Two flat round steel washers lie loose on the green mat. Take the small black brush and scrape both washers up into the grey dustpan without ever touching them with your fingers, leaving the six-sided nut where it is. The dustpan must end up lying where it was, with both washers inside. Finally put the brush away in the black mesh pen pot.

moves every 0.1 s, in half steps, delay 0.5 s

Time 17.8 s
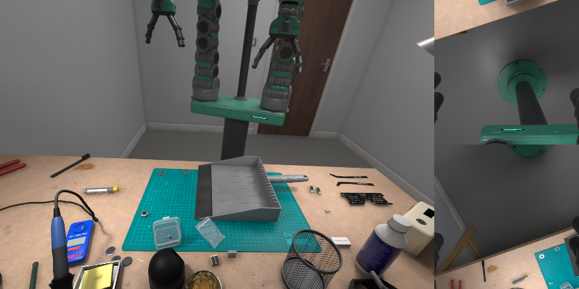C528 R449507471500600500595500470126t500425646i512574647m488574647e474430528 L553519432500600500404500530126t500575645i512426647m488426647e570435492

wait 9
R499502498500502500500 L500502497500502500500t500499500i500501500m500501500
R489512488500514500500 L503516481500512500500t500494500i500506500m500506500
R477526474498530501500 L505534462500522500500t500488500i500512500m500512500
R461544459498548501500 L509552443500534500500t500489500i500512500m500512500
R452556448497562502500 L511564429500542500500t500490500i500511500m500511500
R446562443497570502500 L513570420498546501500t500493500i500511500m500511500
R446564440495572503500 L513572420498548501500t500495500i500511500m500511500
R446564440495574503500 L514572422498548501500t500495500i500511500m500511500
R445564438494574502500 L513572420497546500500t500494500i500511500m500511500
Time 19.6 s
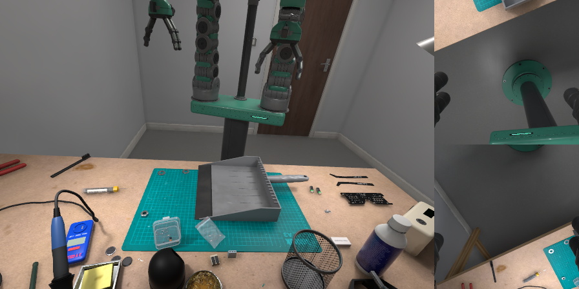C528 R446510468500600500592500460126t500425646i512574647m488574647e473431525 L554522428500600500407500538119t500569646i512433647m488433647e570437487

R442566438494574502500 L513570420497546500500t500492500i500511500m500511500
R443564440494572502500 L513572420497548500500t500491500i500512500m500512500
R443566440494572502500 L513570420497548500500t500491500i500511500m500511500
R445564438491574501500 L513572420498548501500t500491500i500505500m500505500
R444564437491574501500 L511570422498548501500t500491500i500504500m500504500
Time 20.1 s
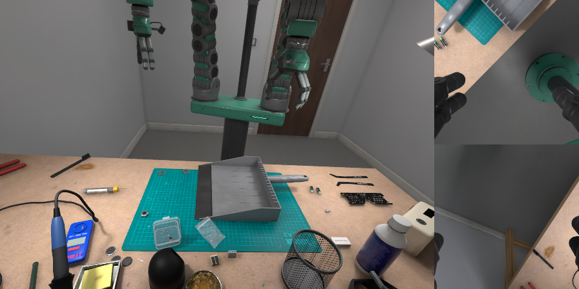C528 R433526453498600499550500414126t500425646i512574647m488574647e466440506 L557540408500600501431499572089t500557646i512450647m488450647e573449464

R445564438491574501500 L512568426497544500500t500491500
R444564441491574501500 L510556442499536498500t500498499i500504499m500504499
R445560438491574501500 L507536458497526500500t500488498i500511498m500511498
R445556438490572500500 L503522481498514501500t500496500i500501500m500501500
R445550438490572500500 L500506493t500490498i500505499m500505499
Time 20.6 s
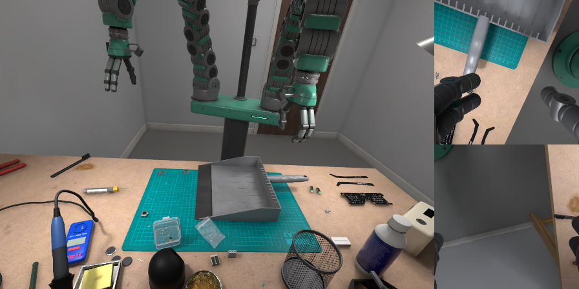C528 R416546435495600496478495403126t500425646i512574647m488574647e454454488 L561561384500600501472499596060t500543646i512466647m488466647e574465443

R443548440490572500500 Lt500502501i500495501m500495501
R445544438489572498500 L500498500
R443554440489572498500 Lt500504501
R445566438490572500500
R450572442490568500500
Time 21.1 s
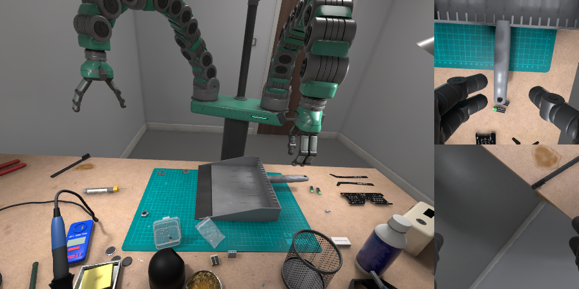C528 R401562418492600495422490438126t500425646i512574647m488574647e440471474 L563572373500600501496499600043t500532645i512472646m488472646e574479430

R452574448490562500500
R461562461490548500500e469580473
R475544471493534500500
R484520484494518502500
R497510495498506501500
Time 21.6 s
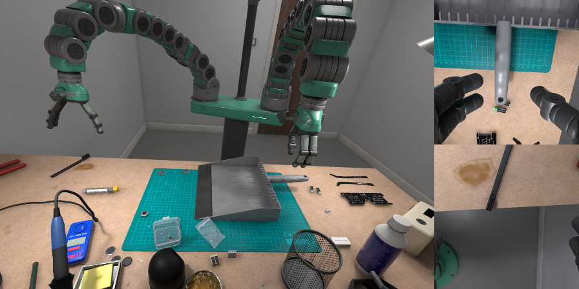C528 R386577402490599493401490501126t500425646i512574647m488574647e423492463 L563572372500600500496500600048t500533646i512468647m488468647e574478430

hold
R500500500
R497500500
R486510500
R471522503
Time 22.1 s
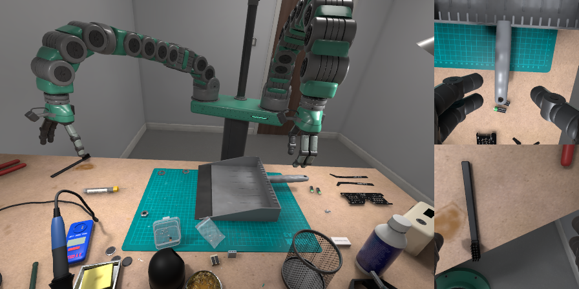C528 R379589394488599491406492533126t500425646i512574647m488574647e415511456 L563572373500600500496500600048t500533646i512468647m488468647e574478430

R465528505
R469528505
R482528503
R495526503
R514514502
R532504500
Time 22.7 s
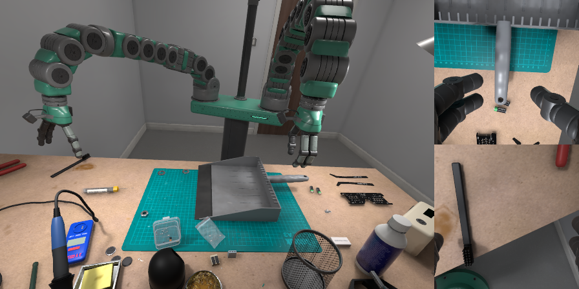C528 R375591395488599492406491533126t500425646i512574647m488574647e413514456 L563572373500600500496500600048t500533646i512468647m488468647e574478430

R551502496
R565504499503500500500
R571502497
R575502499503500500500
R573502500503500500500
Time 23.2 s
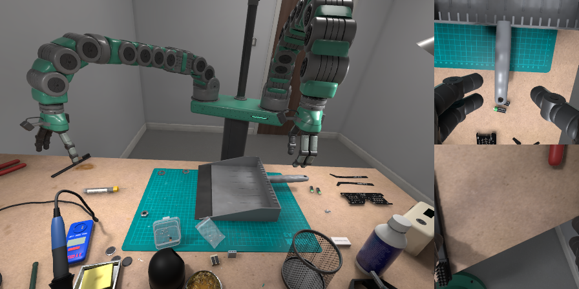C528 R372597396488599491406492534126t500425645i512574647m488574647e411518456 L563572373500600500496500600048t500533646i512468647m488468647e574478430

R574502497
R575504499503500500500
R574502497503500500500
R570502495503500500500
R564502497e545496495
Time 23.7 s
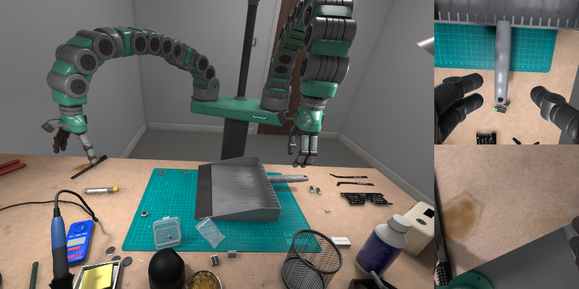C528 R388597395489599492406492534126t500425645i512574647m488574647e423508455 L563572373500600500496500600048t500533646i512468647m488468647e574478430

R552502498503500500500t500501501
R536500499
R523488498
R513474498503498500500t500501500
R523466501507500500500
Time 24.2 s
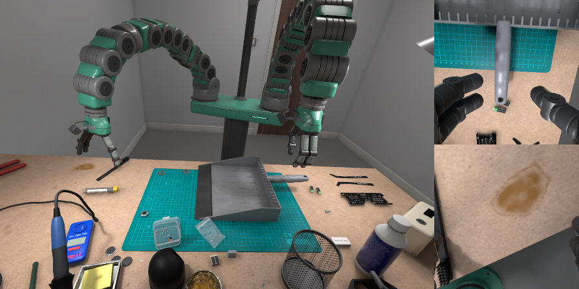C528 R408597395489599493406492534126t500425645i512574647m488574647e437502453 L563572373500600500496500600048t500533646i512468647m488468647e574478430

R539464504510500498500t500499499
R545472505512500496500
R537480504509500496500
R521490502506500498500
hold
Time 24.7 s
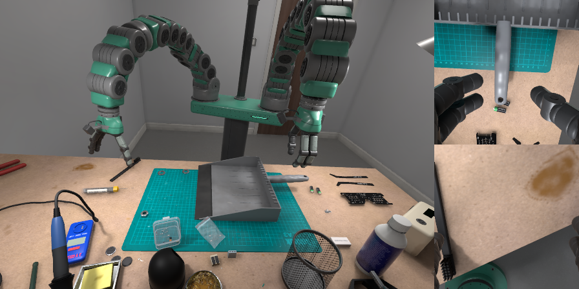C528 R417595395490599495406492533126t500426646i512574647m488574647e443499453 L563572373500600500496500600048t500533646i512468647m488468647e574478430

hold
hold
hold
R490506517
R480514534
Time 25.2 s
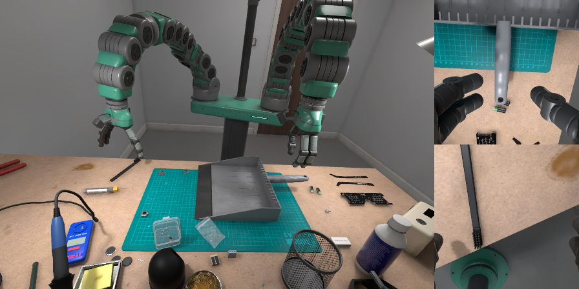C528 R426588396491600503406491533126t500425645i512574647m488574647e448497451 L563572373500600500496500600048t500533646i512468647m488468647e574478430

R474520540500502500500
R477522538
R487524524
R495522511
R504512499
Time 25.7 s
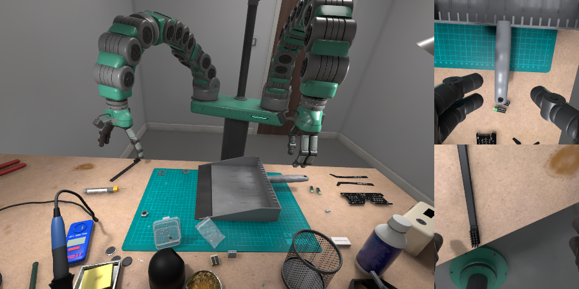C528 R425589398491600502406491533126t500425645i512574647m488574647e448496452 L563572373500600500496500600048t500533646i512468647m488468647e574478430

R509504496
R511504495
R511504495t500501501
R512506496
R512506496t500502501
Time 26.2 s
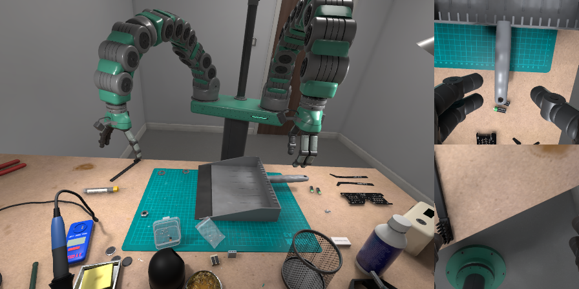C528 R421594405492600503406491533126t500425645i512574647m488574647e447495455 L563572373500600500496500600048t500533646i512468647m488468647e574478430

R511506495
R509504496t500501500
R509502496
R511498495t500499500
R509486496
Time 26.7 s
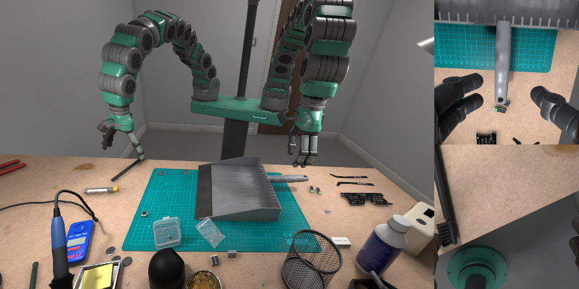C528 R424595404492600503406491534126t500424645i512574647m488574647e448496454 L563572373500600500496500600048t500533646i512468647m488468647e574478430

R506474498t500503500i500497500m500497500
R501466494t500509500i500492500m500492500
R501468487500498497500t500511500i500488500m500488500
R504482468499498496500t500510499i500489499m500489499
R508498445499498496500t500508499i500489499m500489499
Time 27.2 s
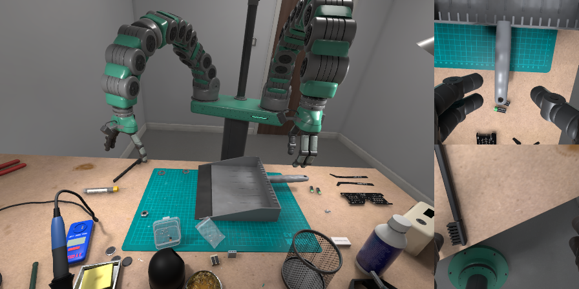C528 R426596402492600503406491533126t500425646i512574647m488574647e450496453 L563572373500600500496500600048t500533646i512468647m488468647e574478430

R509504433498496494500t500507500i500489500m500489500
R509504433498496494500t500506500i500488500m500488500
R510506434498496494500t500506500i500487498m500487498
R509506435495496493500t500507500i500488494m500488494e492566454
R507506444497498495500t500508500i500487488m500487488e506556457
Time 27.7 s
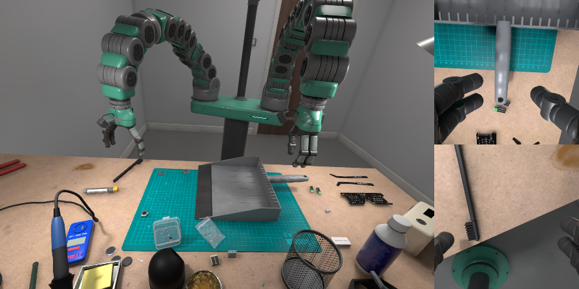C528 R428589397493600502406493533105t500438646i512560647m488560647e450494453 L563572373500600500496500600048t500533646i512468647m488468647e574478430

R506504457498498497500t500509499i500488486m500488486e513558462
R504506478t500509495i500489490m500489490e508544477 L500500500
Rt500510491i500490495m500490495
Rt500510488i500491499m500491499
Rt500512488i500495500m500495500 L500500500
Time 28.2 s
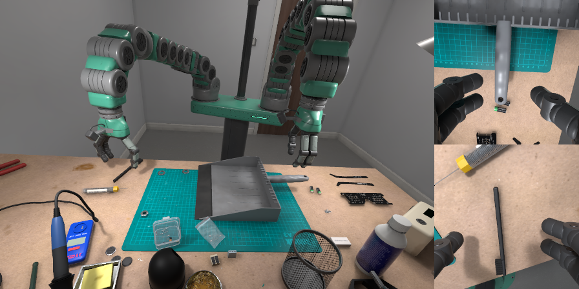C528 R431590379499600501404499529076t500448646i512540643m488540643e444512441 L563572373500600500496500600048t500533646i512468647m488468647e574478430

R500502500t500510492i500496500m500496500
Rt500508497 L500500500
Rt500506499
Rt500505500
Rt500504500
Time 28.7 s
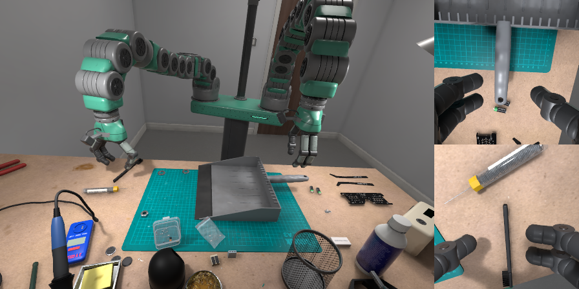C528 R431591375500600500404500529046t500462637i512525631m488525631e446520436 L563572373500600500496500600048t500533646i512468647m488468647e574478430

Rt500505499i500498499m500498499
Rt500499500i500499500m500499500
Rt500501500i500500501m500500501
R500508500t500499500i500501500m500501500 L500506497
R500524503t500503499i500498499m500498499e507488500 L499522496
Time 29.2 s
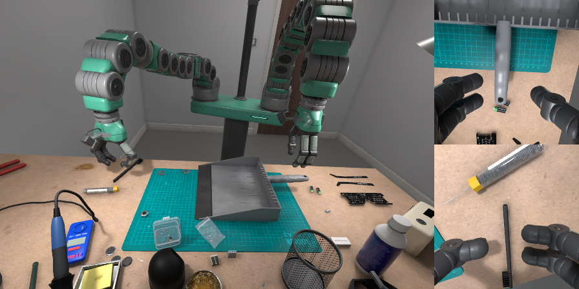C528 R431591375500600500404500529029t500475629i512521630m488521630e446521436 L563572373500600500496500600048t500533646i512468647m488468647e574478430

R500536503t500501500i500499500m500499500e512486499 L501540494
R503536500t500502500i500498500m500498500 L500550493
R501532502500498500500t500505499i500496499m500496499 L500550493
R500526500t500500501i500499500m500499500 L499546496
R500524500t500500501 L502540499
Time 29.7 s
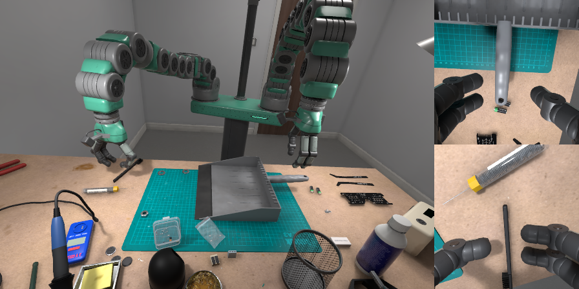C528 R431592375500600500404500529026t500477629i512521631m488521631e446521436 L563573372500600500496500600048t500533646i512468647m488468647e574479430

R500522500i500502501m500502501 L501534502
R498516501 L501524502
R500508500 L500512500
hold
Rt500502500i500499500m500499500 Lt500498500i500502500m500502500
